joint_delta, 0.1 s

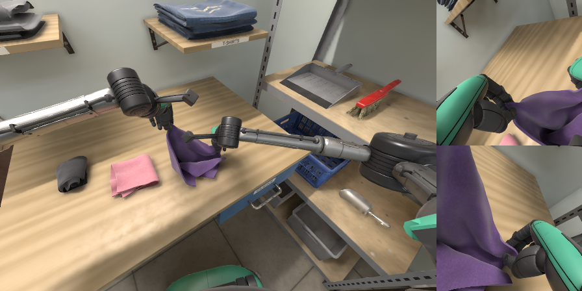R joints 64 43 -78 111 27 -78 77, 511 -105 857, 4 0 -100, 99 -10 4, 0, tips 16 45 122, 22 57 126, 4 52 123, -13 49 122, -28 52 109. L joints 83 38 -80 111 44 -77 67, 528 43 975, 7 -1 -100, -99 13 -7, 0, tips 17 -45 121, 19 -61 126, 5 -50 122, -13 -50 122, -28 -52 110. Torso joints 265. Base. Head -12 42. Camera 126 -17 1317, 65 -16 -74, -21 -98 2

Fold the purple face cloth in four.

R505502505503509498491500t503524487i498479491m501495497r500500500l500501500 Lt502476487i500522491m500503499r500500500l500500500 B500500500 E499500
